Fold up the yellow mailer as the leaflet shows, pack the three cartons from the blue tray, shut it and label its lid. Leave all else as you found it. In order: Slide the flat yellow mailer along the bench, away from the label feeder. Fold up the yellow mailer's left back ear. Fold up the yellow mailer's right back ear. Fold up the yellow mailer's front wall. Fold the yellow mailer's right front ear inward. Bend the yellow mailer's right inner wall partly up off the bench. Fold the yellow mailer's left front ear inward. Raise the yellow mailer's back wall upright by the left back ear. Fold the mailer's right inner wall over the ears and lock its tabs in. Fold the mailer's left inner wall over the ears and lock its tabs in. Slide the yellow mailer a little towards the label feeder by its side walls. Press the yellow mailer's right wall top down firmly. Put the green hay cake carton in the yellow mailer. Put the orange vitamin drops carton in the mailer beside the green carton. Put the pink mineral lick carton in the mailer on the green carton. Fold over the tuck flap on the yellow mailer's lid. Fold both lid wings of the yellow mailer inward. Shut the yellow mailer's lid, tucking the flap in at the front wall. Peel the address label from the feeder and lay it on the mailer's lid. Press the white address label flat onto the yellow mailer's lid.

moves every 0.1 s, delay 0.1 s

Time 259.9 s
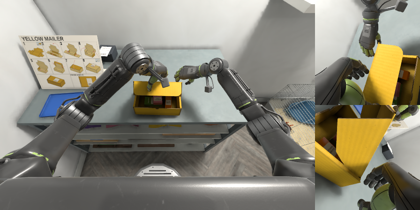C556 R539629377493594534402487517034t515522624i521571625m504572625r488572621l473574609e591595290 L501600346487598512433500425071t515496624i521410625m504410625r488410621l472407608e431593298 E500556

R461513504491494506500
R460513502491495507500
R461513501491496507500
R469509497493497505500 Lt499500500
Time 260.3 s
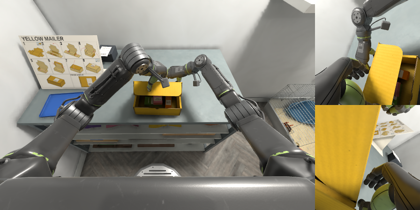C556 R521636379481596519403479510034t515522624i521571625m504572625r488572621l473574609e573592300 L501600345487598512433500425071t515496624i521410625m504410625r488410621l472407608e431593298 E500556

R482505489496498503500
R493501487
R499500491 Lt499501500
R500499496500500500500
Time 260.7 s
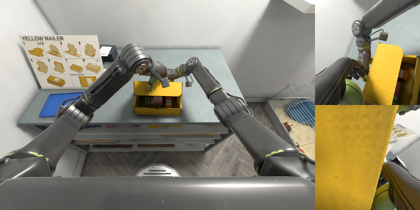C556 R512639376475596511404474508034t515522624i521571625m504572625r488572621l473574609e567592301 L501600345487598512433500425071t515496624i521410625m504410625r488410621l472407608e431593298 E500556

Rt500502500m500499500
R500499499t500504500i500499500
Rt500503500 L499502497502500498500
Rt500503500i500498500m500499500 L498506491506501495500
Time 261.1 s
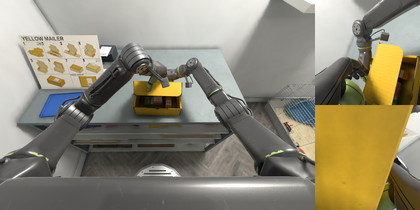C556 R512639376475596511404474508033t515523624i521571625m504571625r488572621l473574609e567592300 L501600345487598512433500425072t515497624i521410625m504410625r488410621l472407608e431593298 E500556

L496510487509501492500
L496513488510500491500
L496515491509500492500
Rt500499500i500501500m500501500 L497516494508500493500t501500500
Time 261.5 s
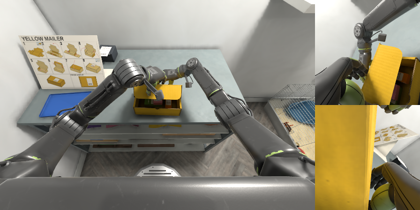C556 R512639376475596511404474508028t515526624i521569625m504570625r488572621l473574609e567592301 L501604342497597523434516427072t514497624i521410625m504410625r488410621l472407608e424600290 E500556

Rt500498500 L498517497507500494500
L499517499505500495500
Rt500498500 L499517501503500497500
L499517503
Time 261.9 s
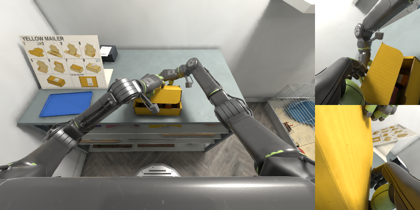C556 R512639376475596511404474508030t515525624i520570625m504571625r488572621l473574609e567592301 L500610341505595532435527429073t515498624i521410625m504410625r488410621l472407608e419606281 E500556

L500516503501500499500
L500516501t500498500
L499516498t500497500
L499515495500500501500t499495500
